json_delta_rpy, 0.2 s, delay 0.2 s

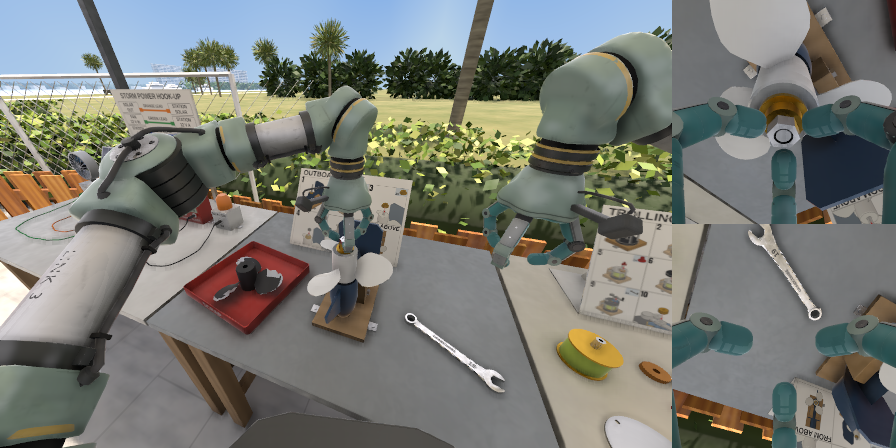R 428 -245 296, 0 0 -100, 29 96 0, 46, tips 0 -31 133, 27 16 133, -26 16 133. L 504 27 253, 0 0 -100, 34 94 0, 28, tips 0 22 133, 19 -11 133, -19 -11 133. Base. Camera 116 8 534, 85 9 -52, 10 -100 0

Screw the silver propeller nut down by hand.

{"right": {"grip": 0.33}, "left": {"rotation": {"roll": 0.1, "pitch": 0.0, "yaw": 7.9}, "grip": 0.13, "thumb": {"thumb_x": 0.0, "thumb_y": -2.5, "thumb_z": 0.0}, "index": {"index_x": -2.0, "index_y": 1.6, "index_z": 0.0}, "middle": {"middle_x": 2.0, "middle_y": 1.0, "middle_z": 0.0}}}
